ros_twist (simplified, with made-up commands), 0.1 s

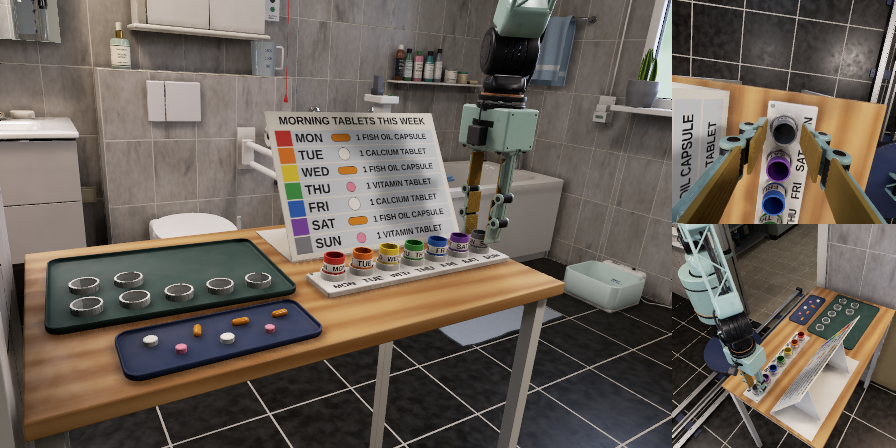R 719 -405 63, 0 0 -100, -100 0 0, 50. Camera 52 356 356, 81 -50 -30, -51 -86 6

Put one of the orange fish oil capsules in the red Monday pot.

twist: {linear: {x: -0.024, y: 0.158, z: 0.083}, angular: {x: 0.00, y: 0.00, z: 0.00}}
gripper: {position: 0.023}
